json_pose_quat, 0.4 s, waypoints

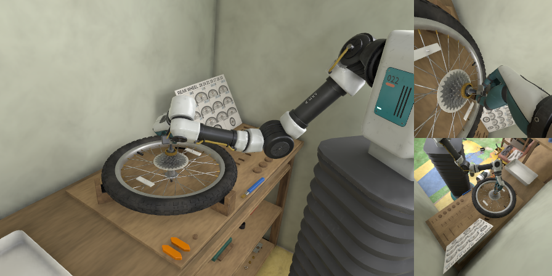R 487 -478 986, -35 -41 -84, 76 -65 0, 6, tips 15 31 124, 16 59 124, 7 45 63, -10 43 56, -22 42 51. Base. Camera 625 465 1477, -25 -86 -45, -96 26 4
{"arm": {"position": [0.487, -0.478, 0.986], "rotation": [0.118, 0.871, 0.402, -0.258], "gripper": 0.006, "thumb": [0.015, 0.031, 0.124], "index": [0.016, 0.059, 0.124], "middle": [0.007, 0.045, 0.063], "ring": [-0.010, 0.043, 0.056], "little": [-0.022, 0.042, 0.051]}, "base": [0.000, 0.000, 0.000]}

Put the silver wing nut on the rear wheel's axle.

{"arm": {"position": [0.489, -0.477, 0.977], "rotation": [0.110, 0.869, 0.404, -0.264], "gripper": 0.000, "thumb": [0.016, 0.038, 0.122], "index": [0.017, 0.053, 0.122], "little": [-0.021, 0.042, 0.052]}, "base": [0.000, 0.000, -0.001]}
